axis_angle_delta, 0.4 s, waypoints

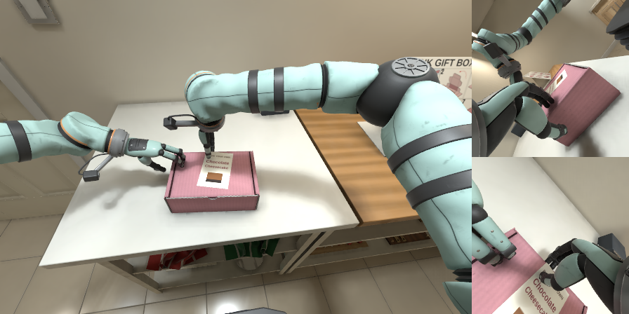R 534 4 942, -28 2 -96, 96 -5 -28, 16, tips 13 28 103, 17 57 105, 3 57 105. L 507 103 933, 8 -43 -90, 9 90 -43, 45, tips 13 -11 104, 18 -68 105, 4 -68 105. Base. Head -8 38. Camera 167 -11 1323, 67 -11 -74, -14 -99 3

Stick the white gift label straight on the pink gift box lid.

right position: -0.2 0.0 -0.2; rotation: -0.05 -1.00 0.00 13.3; gripper: 0.0; thumb: 0.3 2.1 -0.9; index: 0.0 -2.0 -0.7; middle: 0.1 -1.3 -0.4
left position: 0.1 -0.1 -1.0; rotation: 0.99 0.10 0.09 1.3; gripper: 3.0; thumb: 0.0 -0.1 0.0; index: -0.1 0.4 0.0; middle: 0.0 0.5 0.0
base: 0.0 0.0 0.0
